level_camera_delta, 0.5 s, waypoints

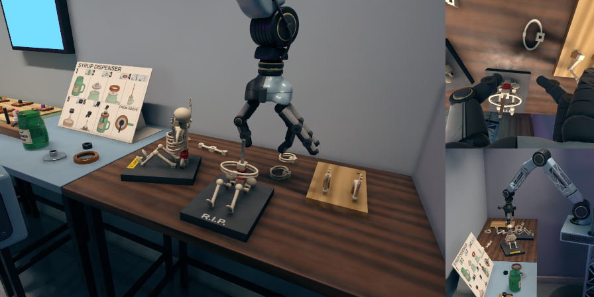R 119 251 655, 2 100 1, 92 -2 -38, 70, tips 0 -48 175, 30 123 159, 0 46 178, -30 125 157. Camera 380, 1 38 92, 100 -3 0

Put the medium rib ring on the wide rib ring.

R519504518499410500501t500499500i500502498m500501500r500500500
